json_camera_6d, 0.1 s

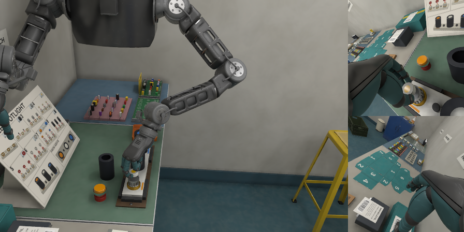R -431 80 769, -5 87 48, -3 48 -88, 96, tips 15 -12 123, 21 106 124, 4 106 125, -13 107 122. L -143 192 1100, -5 87 49, 60 -36 71, 26, tips 15 -25 124, 24 -66 126, 6 -67 125, -10 -42 56. Base. Camera 1626, 5 -87 -48
{"right": {"position": [-0.431, 0.080, 0.769], "rotation": [0.998, 0.058, -0.004, -0.031, 0.483, -0.875], "gripper": 0.096, "thumb": [0.015, -0.012, 0.123], "index": [0.021, 0.106, 0.124], "middle": [0.004, 0.106, 0.125], "ring": [-0.013, 0.107, 0.122]}, "left": {"position": [-0.143, 0.192, 1.100], "rotation": [-0.798, -0.329, 0.504, 0.600, -0.365, 0.712], "gripper": 0.026, "thumb": [0.015, -0.025, 0.124], "index": [0.024, -0.066, 0.126], "middle": [0.006, -0.067, 0.125], "ring": [-0.010, -0.042, 0.056]}, "base": [0.000, 0.000, 0.000]}

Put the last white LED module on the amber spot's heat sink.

{"right": {"position": [-0.431, 0.080, 0.769], "rotation": [0.998, 0.057, -0.003, -0.031, 0.483, -0.875], "gripper": 0.096, "thumb": [0.015, -0.012, 0.123], "index": [0.021, 0.106, 0.124], "middle": [0.004, 0.106, 0.125], "ring": [-0.013, 0.107, 0.122]}, "left": {"position": [-0.143, 0.196, 1.103], "rotation": [-0.799, -0.329, 0.504, 0.600, -0.365, 0.712], "gripper": 0.011, "thumb": [0.016, -0.036, 0.122], "index": [0.023, -0.059, 0.124], "middle": [0.006, -0.063, 0.124], "ring": [-0.010, -0.042, 0.056]}, "base": [0.000, 0.000, 0.000]}
